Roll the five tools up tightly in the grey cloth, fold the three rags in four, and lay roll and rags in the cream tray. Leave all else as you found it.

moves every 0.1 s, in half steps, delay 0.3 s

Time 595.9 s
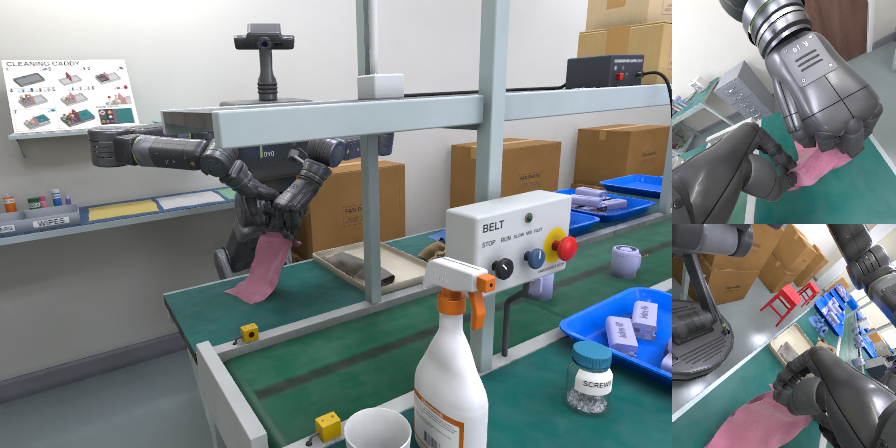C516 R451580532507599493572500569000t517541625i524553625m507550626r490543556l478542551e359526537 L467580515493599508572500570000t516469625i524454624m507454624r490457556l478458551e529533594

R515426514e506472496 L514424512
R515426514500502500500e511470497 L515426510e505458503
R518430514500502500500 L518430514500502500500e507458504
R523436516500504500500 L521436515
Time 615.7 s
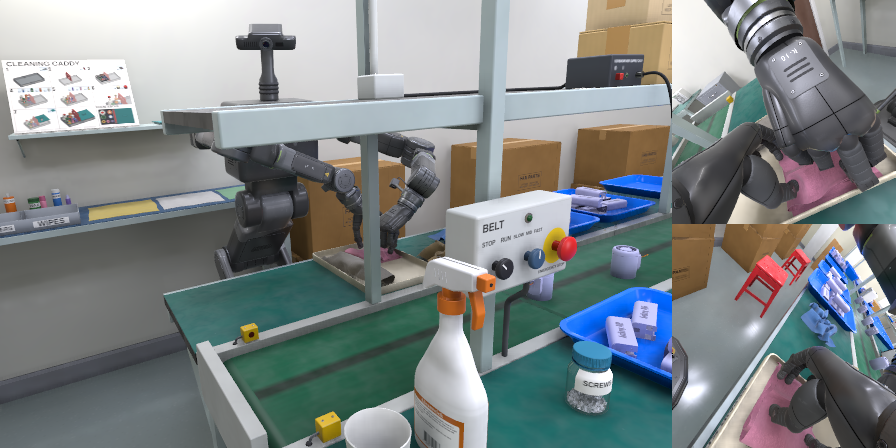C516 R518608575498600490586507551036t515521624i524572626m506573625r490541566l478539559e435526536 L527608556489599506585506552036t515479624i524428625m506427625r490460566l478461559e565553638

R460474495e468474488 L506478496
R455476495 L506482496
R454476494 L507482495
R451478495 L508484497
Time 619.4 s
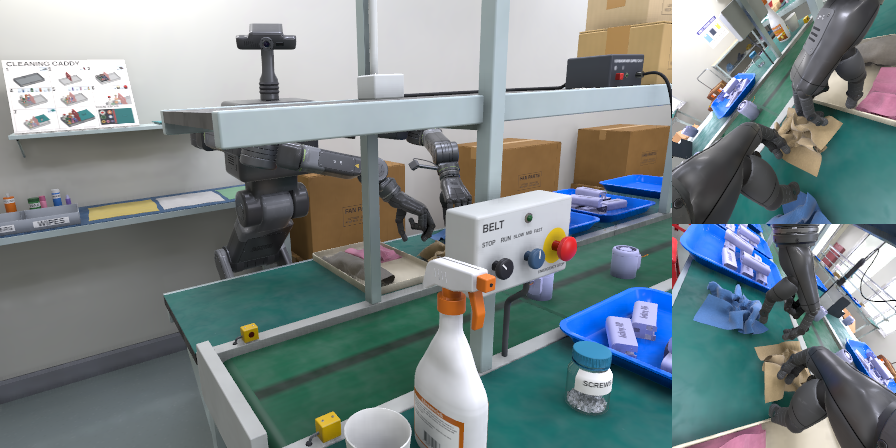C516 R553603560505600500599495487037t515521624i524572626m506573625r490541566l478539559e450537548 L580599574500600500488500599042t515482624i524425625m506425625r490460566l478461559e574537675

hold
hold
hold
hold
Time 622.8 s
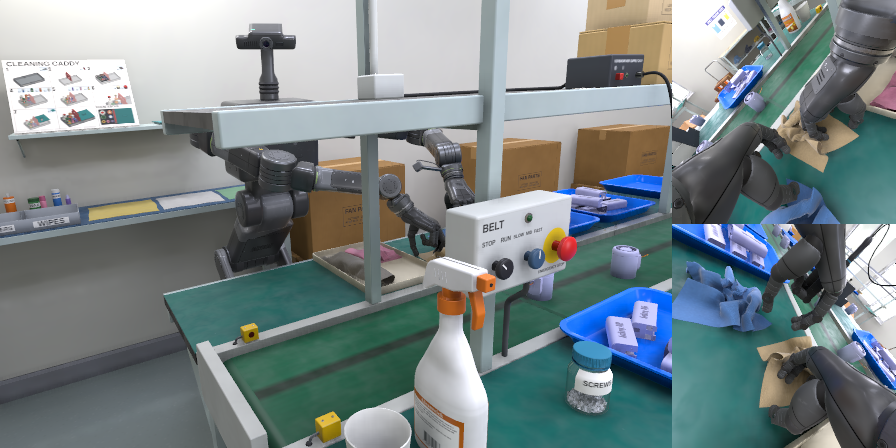C516 R559614562502600500598498481039t515520624i524573625m506574625r490540566l479539559e457550559 L582600575500600500484500599042t515482624i524425625m506425625r490460566l478461559e574538675

R498476504500504500500
R500480504500510500500
R503486511500516500500
R506494514500522500500
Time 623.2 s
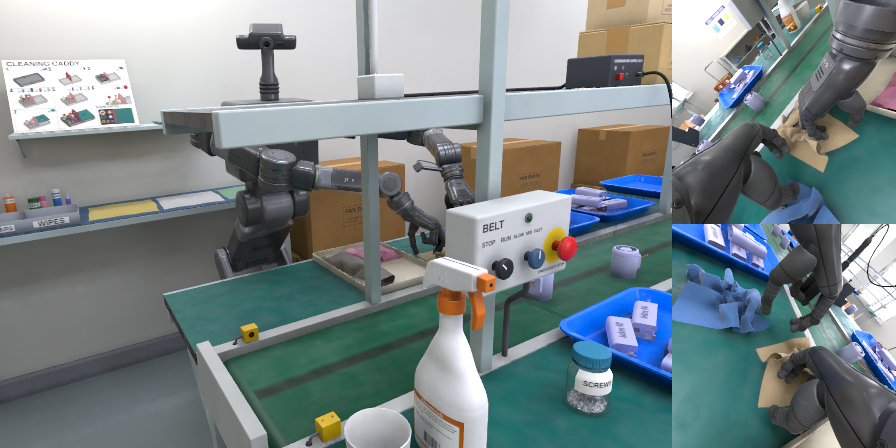C516 R558612562502600500598498481039t515520624i524574625m506574625r490540566l479539559e456549558 L583600574500600500484500599042t515482624i524425625m506425625r490460566l478461559e574538675

R505496512500520500500
R504498509500516500500
hold
hold
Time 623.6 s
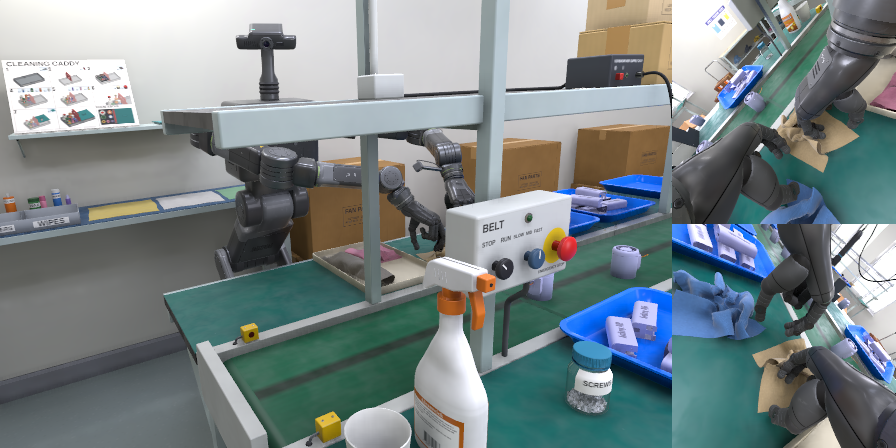C516 R560610564501600500595499469039t515520624i524574625m506574625r490540566l479539559e458548560 L582600575500600500484500599042t515482624i524425625m506425625r490460566l478461559e574538675

hold
R498500504
R499504502
R501508503
R500512500e504518513
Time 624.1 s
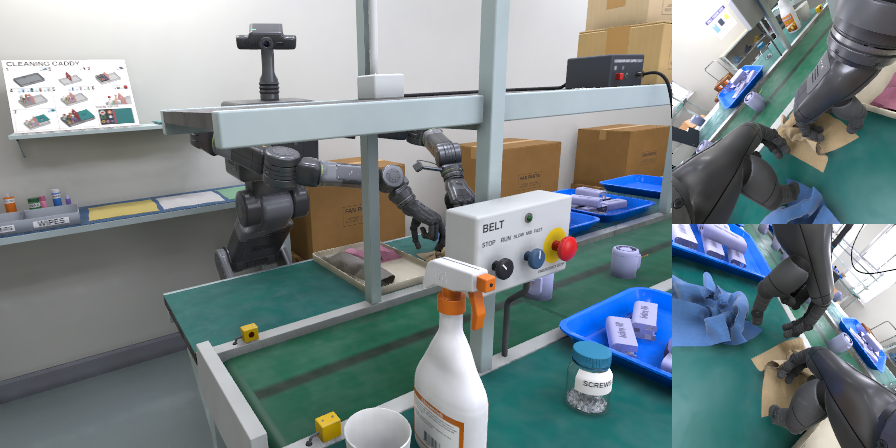C516 R560610564501600500593499464039t515520624i524574625m506574625r490540566l479539559e459548561 L582600574500600500484500599042t515482624i524425625m506425625r490460566l478461559e574538675

R499514502
R497514501
R497510501
R497508501
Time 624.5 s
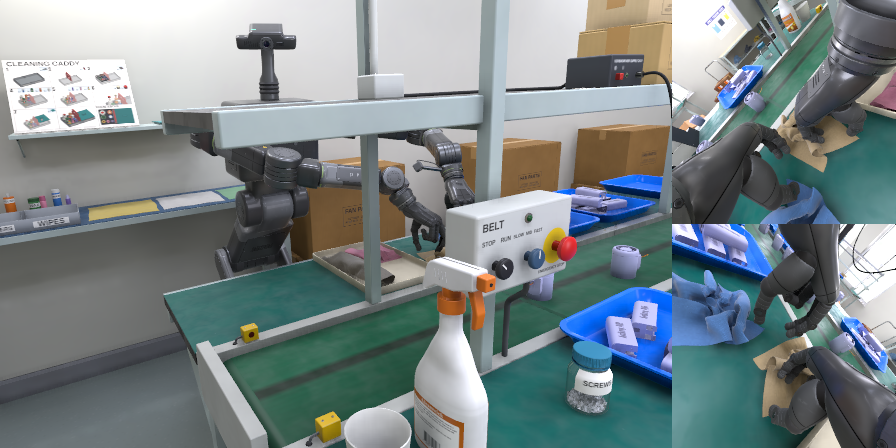C516 R561612564501600500593499464039t515520624i524574625m506574625r490540566l479539559e460551562 L582600575500600500484500599042t515482624i524425625m506425625r490460566l478461559e574538675

hold
L497498501
hold
hold
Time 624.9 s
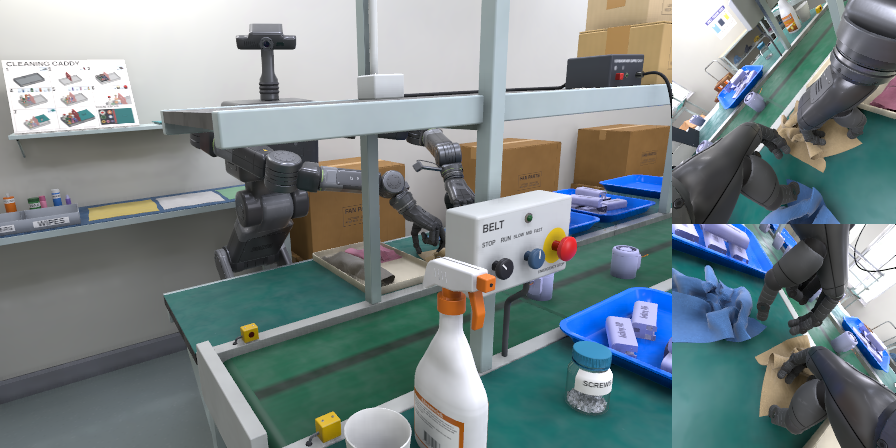C516 R561614564502600499593498465039t515519624i524573625m506574625r490540566l479539559e460552563 L582599575500600500484500599042t515482624i524425625m506425625r490460566l478461559e574538675

Rt500505500i500496500m500495500
hold
Ri500496500m500495500
Rt501505500i500495500m500495500
Rt501505500i500495500m500495500
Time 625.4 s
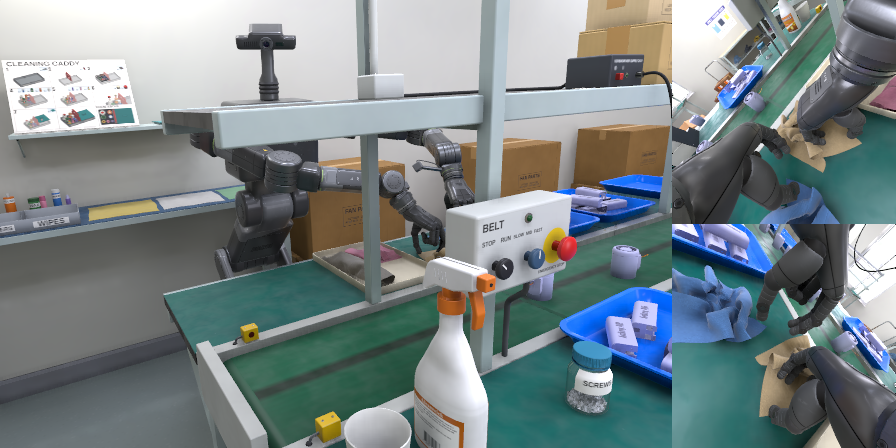C516 R561614565501600499593498465035t514520624i524571625m506570625r490540566l479539559e460552563 L582600575500600500484500599042t515482624i524425625m506425625r490460566l478461559e574538675

Rt501506500i500495500m500495500
Rt501506500i500495500m500495500
Rt501502500i500495500m500495500
Ri500494500m500495500
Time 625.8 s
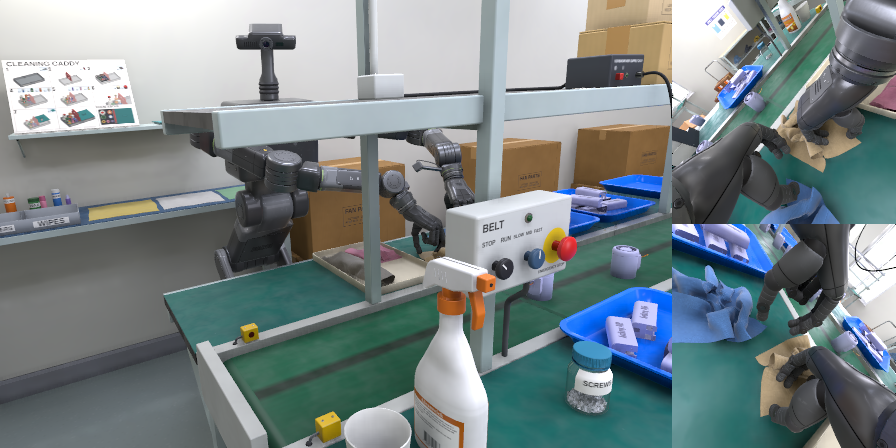C516 R561614565501600500593499465029t514521625i524566625m506564625r490540566l479539559e460551563 L582600575500600500484500599042t515482624i524425625m506425625r490460566l478461559e574538675

Ri500494500m500495500
Ri500494500m500495500
R496506500i500493499m500495500
Ri500497499m500495500
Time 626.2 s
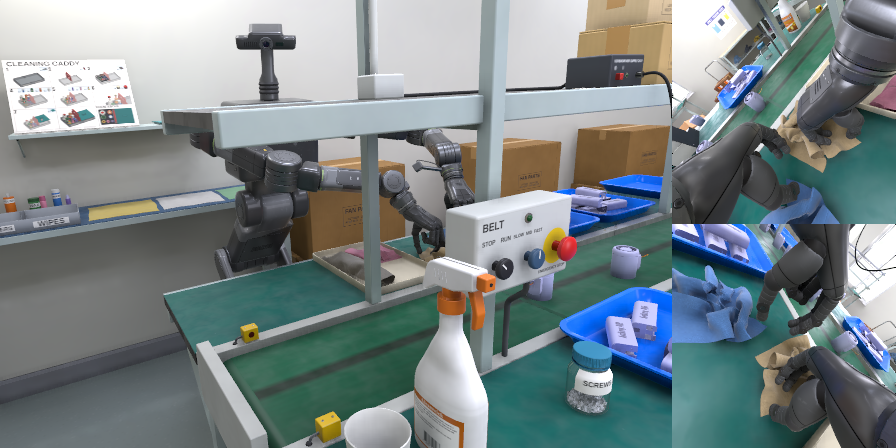C516 R561614564501600500593499465023t515521625i524561626m506558625r490540566l479539559e460551563 L582600575500600500484500599042t515482624i524425625m506425625r490460566l478461559e574538675

Rm500495500
Rm500495500
Rm500495500
Rt500507499i499498500m500498499
Rt501514497i499494498m499496497r500501498l500500498
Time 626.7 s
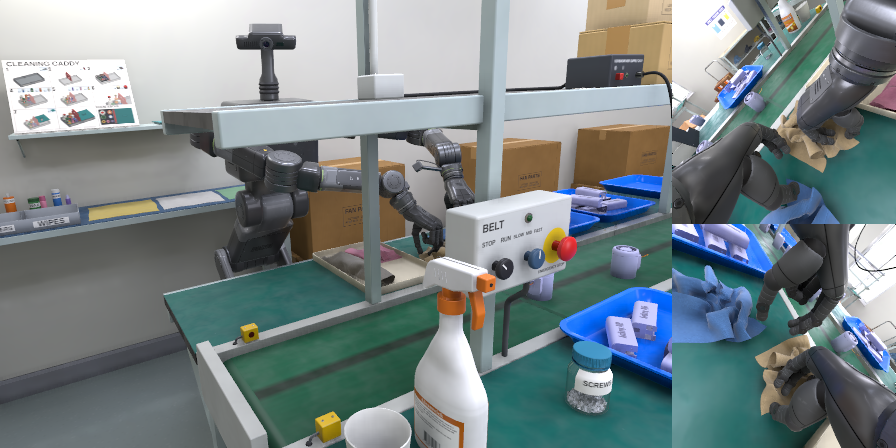C516 R561614564501600500593499465016t515523625i524557625m506551626r490540566l479539559e460552563 L582599575500600500484500599042t515482624i524425625m506425625r490460566l478461559e574538675

Rt502521495i498491497m499494496r500500497
Rt502519495i499492497m499494496l500500497
Rm500495498r500500497
Rr500500497l501500498
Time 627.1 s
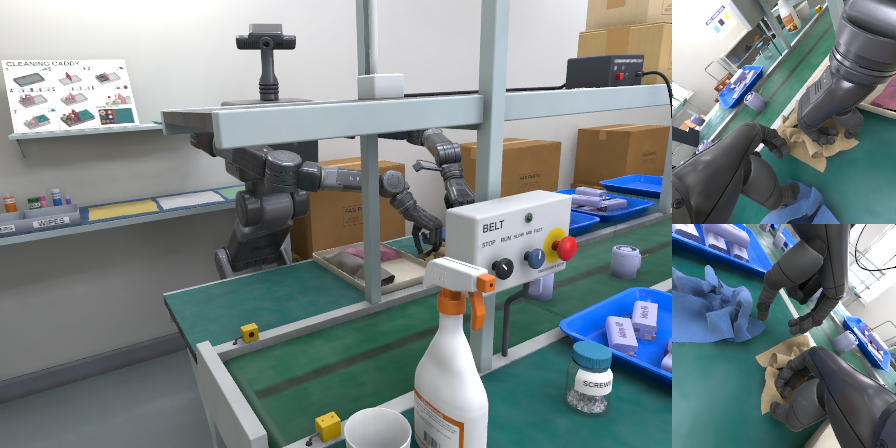C516 R561614565501600500593499465005t515530623i523553624m506547624r490540565l479539558e460552563 L582599575500600500484500599042t515482624i524425625m506425625r490460566l478461559e574538675

Rt501512497i499495499r500500497l501501498
Rt501513496m499494497r500500497l500501498
Ri498494498m499493497l500500498
Rt501514496i498493498r500501497l500500498
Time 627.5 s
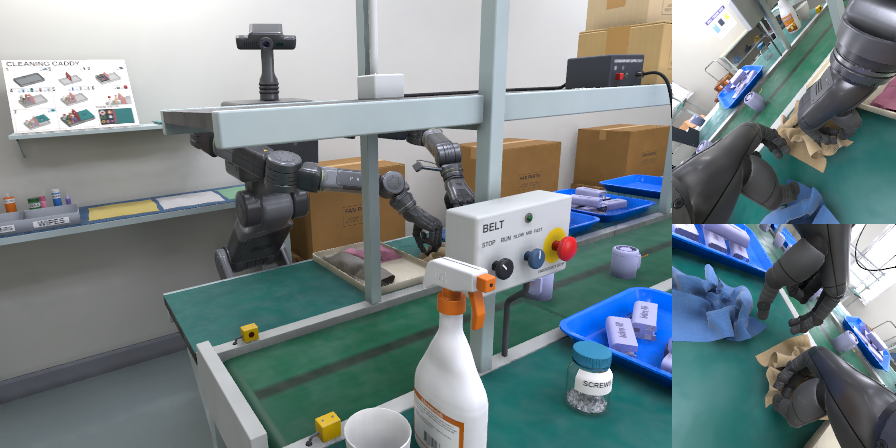C516 R561614564501600500593499465000t516534623i523551624m507546624r490540561l479540556e460552563 L582599575500600500484500599042t515482624i524425625m506425625r490460566l478461559e574538675

Rl500501498
Rt500515496l500501498
Rt500516495i499493497r499501499
Rr499501499l500501499
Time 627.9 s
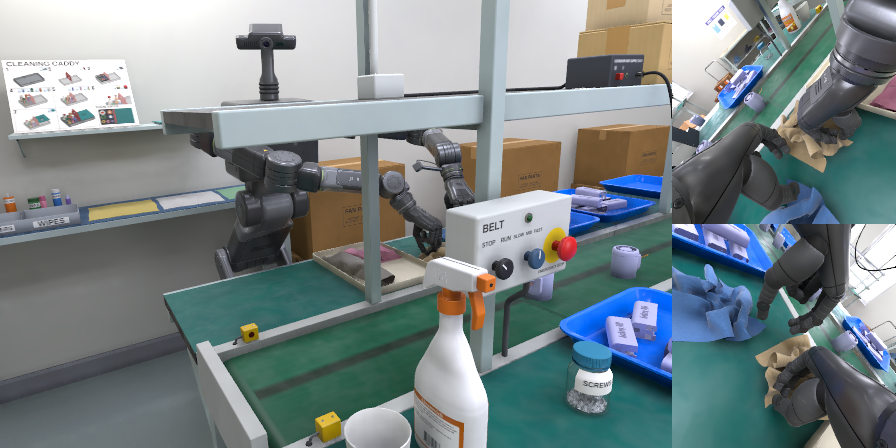C516 R561614564501600499593499465000t516534623i523550625m507546624r491540558l479540553e460552563 L582599575500600500484500599042t515482624i524425625m506425625r490460566l478461559e574538675

hold
Rr500501499
Rr500502499
R497502501t500516495
R497500501
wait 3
R496496503
R496490503
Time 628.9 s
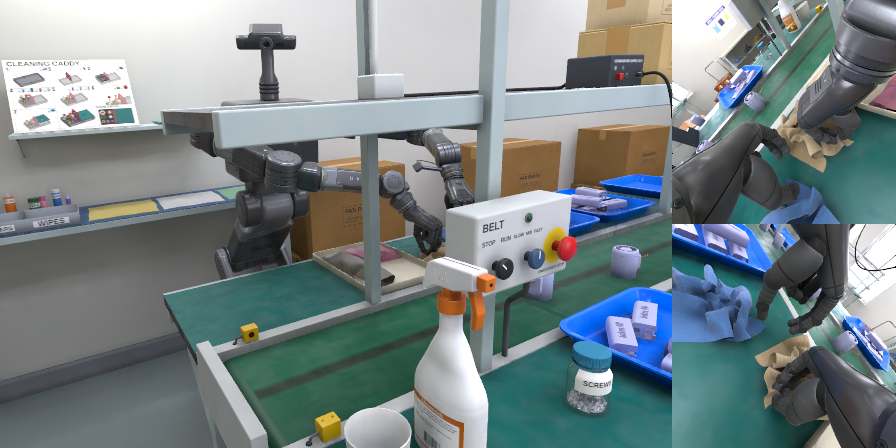C516 R561614564501600499593499465000t517534624i524550625m507546625r490543556l478542551e460552563 L582600575500600500484500599042t515482624i524425625m506425625r490460566l478461559e574538675

R497484501
R494478499
R481474497499494497500
R468474497498486495500
R460476495499480493500
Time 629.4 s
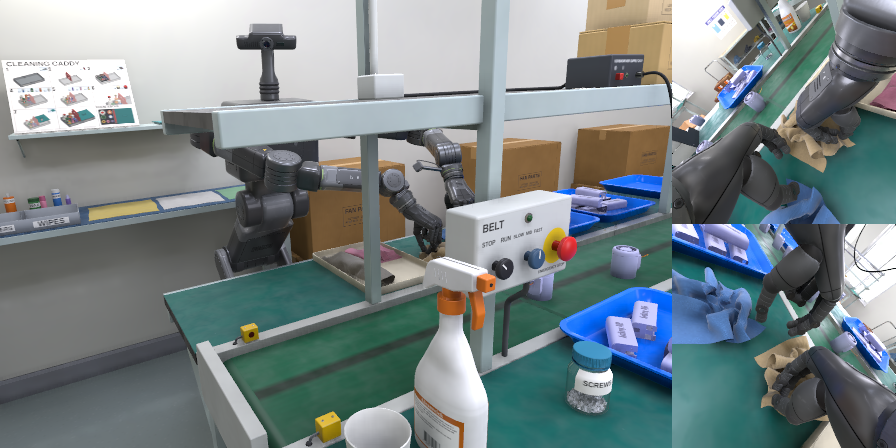C516 R561612564501600499593499464000t517534624i524550625m508546625r490543556l478542551e459551562 L582600575500600500484500599042t515482624i524425625m506425625r490460566l478461559e574538675

R459478497499480493500
R468480497498482495500
R476486499499488497500
R487492500
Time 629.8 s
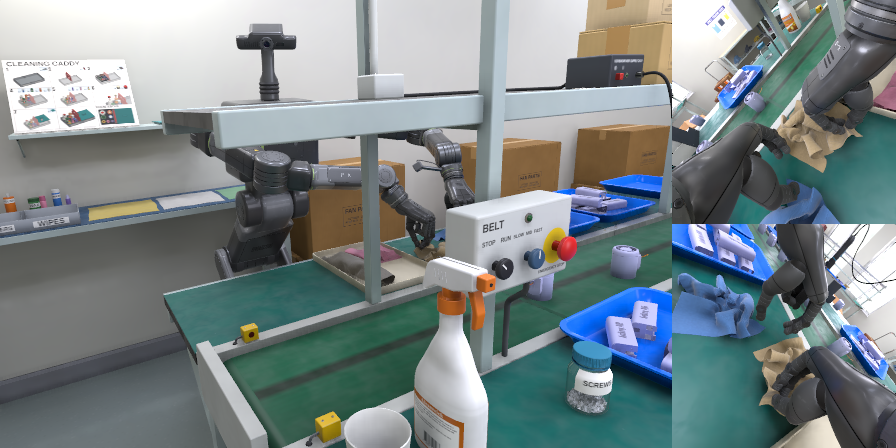C516 R554607563506600499597494475000t517534624i524550625m508546625r490543556l478542551e451550553 L582599574500600500484500599042t515482624i524425625m506425625r490460566l478461559e574538675

R493496501500498500500
R497496501500498500500
hold
hold
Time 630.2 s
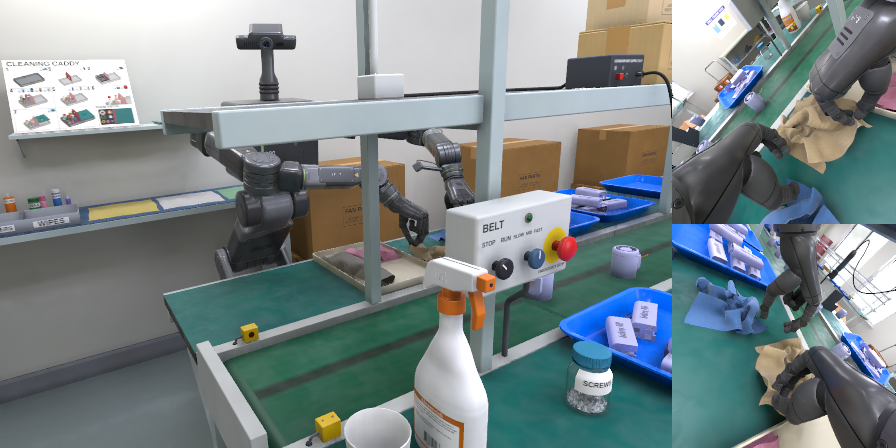C516 R551606563507600499598493481000t517534624i524550625m508546625r490543556l478542551e447550550 L582600575500600500484500599042t515482624i524425625m506425625r490460566l478461559e574538675

hold
R496498500
R491492500
R487484498
R482474495
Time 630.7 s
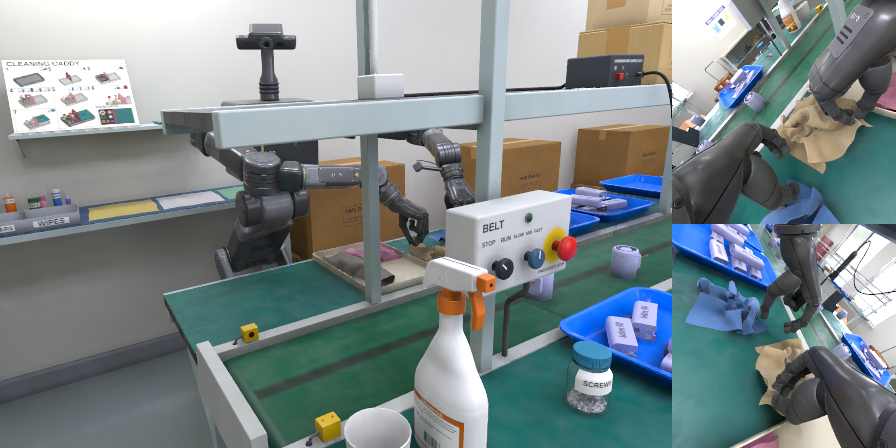C516 R551606563507600499598493481000t517534624i524550625m508546625r490543556l478542551e447550549 L582600575500600500484500599042t515482624i524425625m506425625r490460566l478461559e574538675

R475468496
R471466494e481478479
R471464494
R473464495
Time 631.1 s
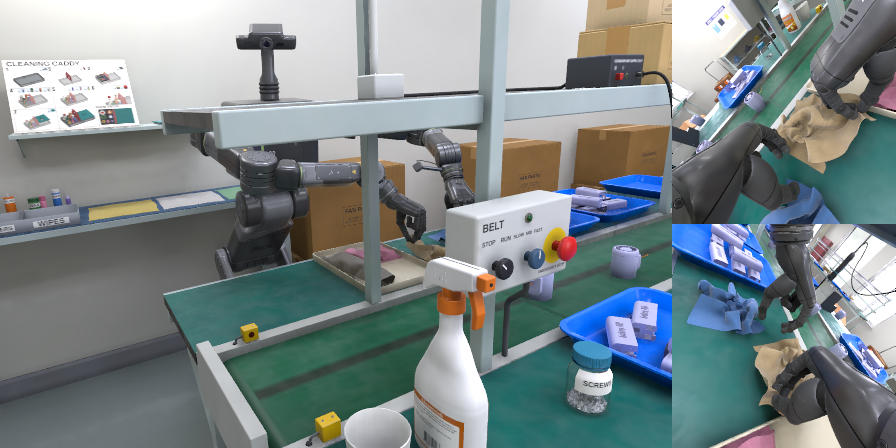C516 R548602562507600499598493481000t517534624i524550625m508546625r490543556l478542551e444548547 L582600575500600500484500599042t515482624i524425625m506425625r490460566l478461559e574538675

R475466496
R478470495
R482478495
R489488499
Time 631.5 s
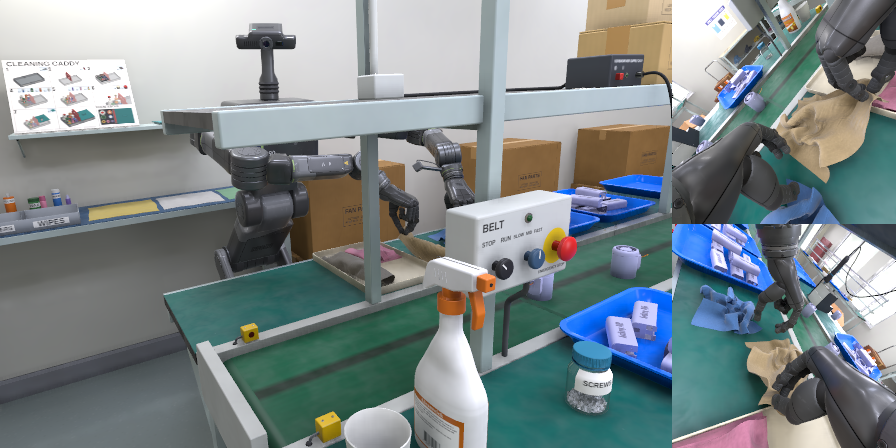C516 R543595561507600499598493481000t517534624i524550625m508546625r490543556l478542551e440544542 L582600575500600500484500599042t515482624i524425625m506425625r490460566l478461559e574537675

hold
hold
hold
L497498501
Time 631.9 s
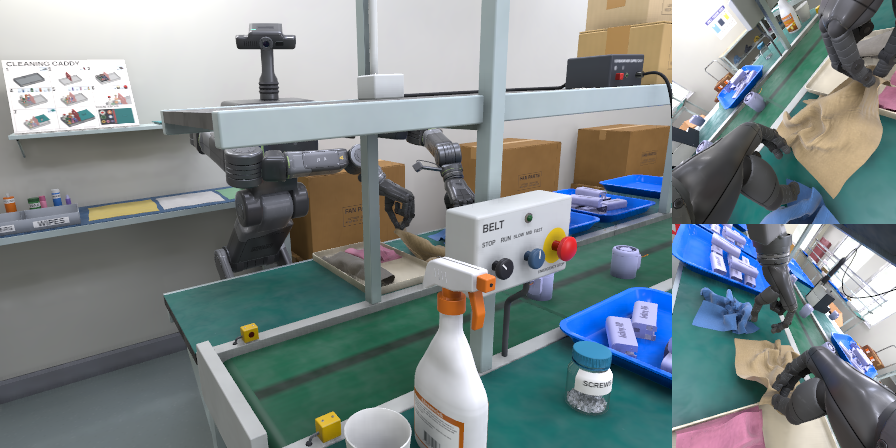C516 R541592560507600499598493481000t517534624i524550625m508546625r490543556l478542551e438543541 L582600575500600500484500599042t515482624i524425625m506425625r490460566l478461559e574537675

L490502502501506498500
L479510505501512498500
L467520508500520500500
L461526510500524500500
L460528509498526499500
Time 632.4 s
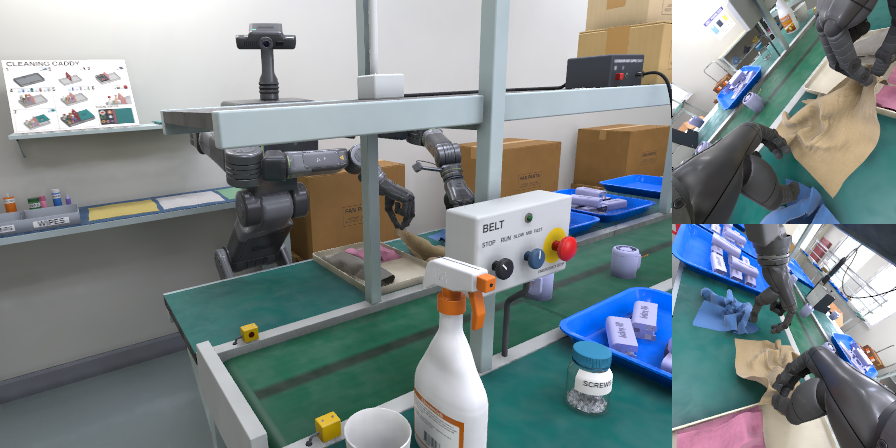C516 R541592561507600499598493481000t517534624i524550625m508546625r490543556l478542551e438543541 L581601575500600501488499599042t515482624i524425625m506425625r490460566l478461559e574538675

L462528508498526499500
L475528505
L486526502500508500500
L495522502
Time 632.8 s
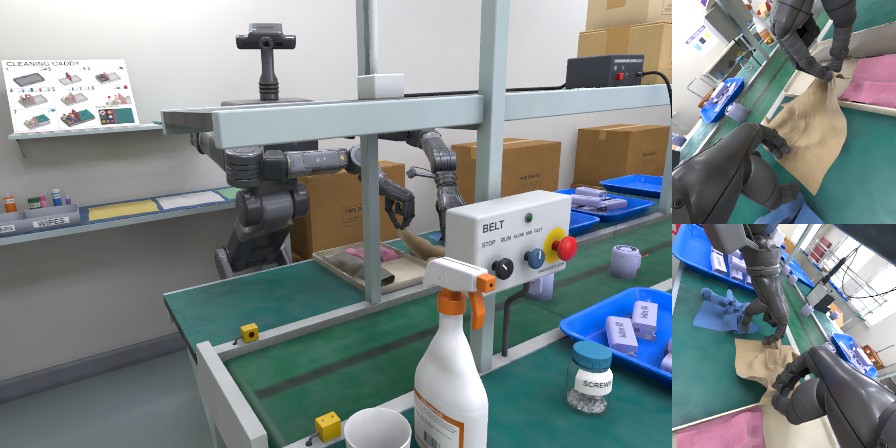C516 R541592561507600499598493481000t517534624i524550625m508546625r490543556l478542551e438543541 L574607576501600500505500600042t515482624i524425625m506425625r490460566l478461559e573540676

L497514501
L499506502
hold
hold
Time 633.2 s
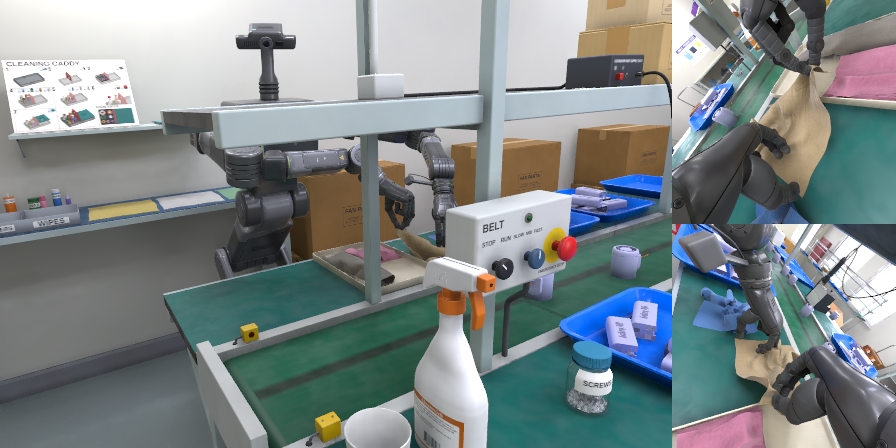C516 R541592561507600499598493481000t517534624i524550625m508546625r490543556l478542551e438543541 L572611577501600500509500600042t515482624i524425625m506425625r490460566l478461559e573541675

hold
L497502501
L498508499
L498512499
L498510499
hold
